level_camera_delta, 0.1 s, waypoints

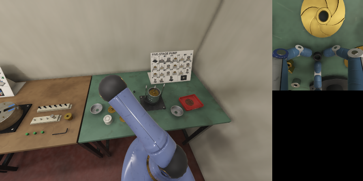R -98 757 458, 0 100 0, -93 0 37, 30, tips 0 -23 132, 20 11 132, -20 12 132. Base. Head -9 49. Camera 1616, 0 75 66, 100 0 0

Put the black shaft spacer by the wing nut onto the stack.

R501503500501501500494t500505501i495497501m504497501 B500500500 E502502
